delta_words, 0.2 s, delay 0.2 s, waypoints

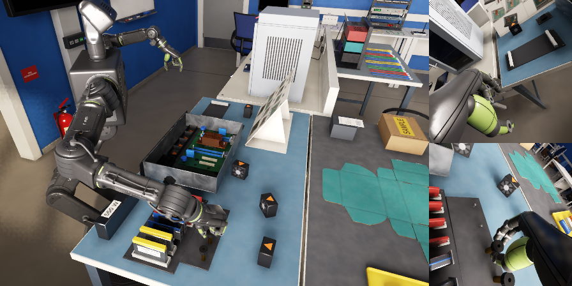R 7 690 550, 1 100 0, 89 -1 46, 17, tips 15 31 124, 24 63 125, 6 63 125, -9 40 59, -21 39 54. L -218 552 1577, 0 100 0, -100 0 5, 37, tips 15 -11 124, 15 -83 125, 6 -44 74, -10 -40 66, -21 -39 59. Base. Camera 745, 2 56 83, 100 -3 0

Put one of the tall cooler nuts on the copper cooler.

R right 2 up 23 away 16 ccw 1 close 15t502516495i499492498m501494497r499501497l500501497 L away 1 tipaway 0 open 1t500500500i500500500m500500500r500500500l500500500 B500500501
